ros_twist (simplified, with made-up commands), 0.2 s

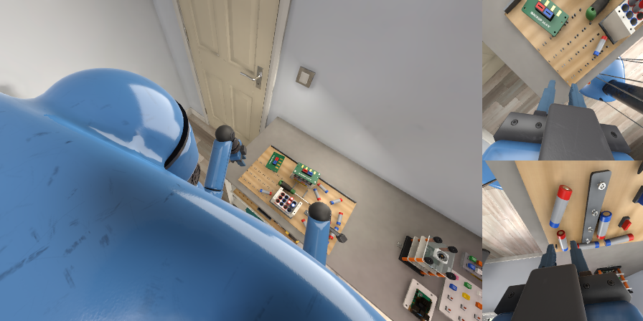R 364 -192 61, 3 -42 -91, 100 6 0, 30. L 378 294 157, 20 -25 -95, -79 -61 0, 30. Base. Camera 79 43 874, 36 32 -88, 66 -75 0

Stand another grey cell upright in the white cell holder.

right_twist: {linear: {x: 0.001, y: 0.000, z: -0.015}, angular: {x: 0.00, y: 0.00, z: 0.00}}
right_gripper: {position: 0.030}
left_twist: {linear: {x: 0.000, y: 0.000, z: 0.000}, angular: {x: 0.00, y: 0.00, z: 0.00}}
left_gripper: {position: 0.030}
cmd_vel: {linear: {x: 0.000, y: 0.000}, angular: {z: 0.00}}
